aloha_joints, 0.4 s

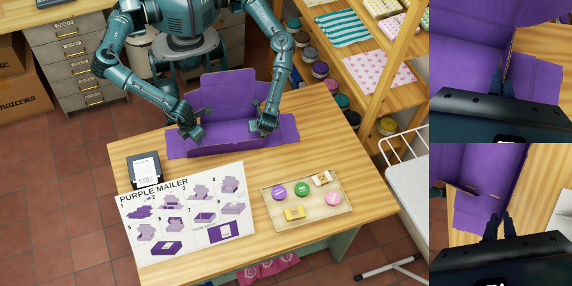R joints 104 25 -119 82 115 -62 -68, 524 -101 985, -1 20 -98, 91 41 7, 13. L joints 84 15 -113 51 114 -96 -156, 481 167 898, -52 8 -85, 15 99 0, 3. Torso joints 454. Base. Camera 1464 -265 2442, -52 13 -84, 29 96 -3
[1.460, 0.268, -1.968, 0.897, 1.995, -1.676, -2.717, 0.02, 1.809, 0.442, -2.079, 1.424, 2.015, -1.076, -1.186, 0.12, 0.454, 0.000, 0.000, 0.000]

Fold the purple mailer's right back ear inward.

[1.444, 0.251, -1.972, 0.859, 1.998, -1.688, -2.731, 0.00, 1.866, 0.421, -2.178, 1.417, 1.922, -0.960, -0.684, 0.00, 0.453, 0.000, 0.000, 0.000]
